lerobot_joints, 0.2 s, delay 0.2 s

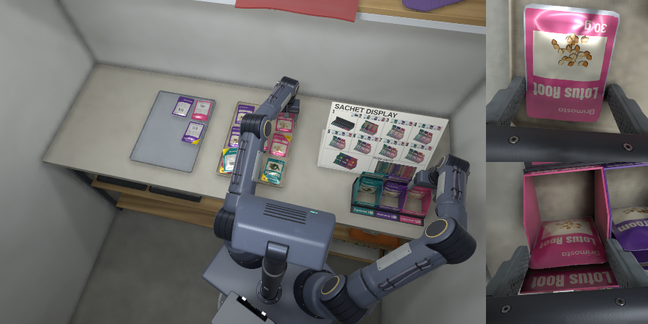R joints 9 44 7 69 -26 64 -16, 600 -280 116, 7 3 -100, -38 93 0, 79. L joints 13 65 -1 41 -19 70 17, 654 353 17, 0 0 -100, -42 91 0, 86. Torso joints 534. Base. Camera -139 -43 1305, 34 30 -89, 57 -82 -5
{"right_j1.pos": 8.7, "right_j2.pos": 43.7, "right_j3.pos": 7.0, "right_j4.pos": 68.5, "right_j5.pos": -25.6, "right_j6.pos": 64.5, "right_j7.pos": -16.3, "right_grip.pos": 72, "left_j1.pos": 12.8, "left_j2.pos": 65.0, "left_j3.pos": -1.5, "left_j4.pos": 40.6, "left_j5.pos": -19.3, "left_j6.pos": 70.4, "left_j7.pos": 17.2, "left_grip.pos": 78, "t1.pos": 533.7, "forward.pos": 0.0, "left.pos": 0.0, "turn_left.pos": 0.0}

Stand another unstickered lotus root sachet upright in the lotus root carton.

{"right_j1.pos": 8.8, "right_j2.pos": 43.7, "right_j3.pos": 7.1, "right_j4.pos": 68.5, "right_j5.pos": -25.5, "right_j6.pos": 64.5, "right_j7.pos": -16.4, "right_grip.pos": 70, "left_j1.pos": 12.7, "left_j2.pos": 65.2, "left_j3.pos": -1.5, "left_j4.pos": 40.2, "left_j5.pos": -19.3, "left_j6.pos": 70.8, "left_j7.pos": 17.1, "left_grip.pos": 67, "t1.pos": 533.6, "forward.pos": 0.0, "left.pos": 0.0, "turn_left.pos": 0.0}
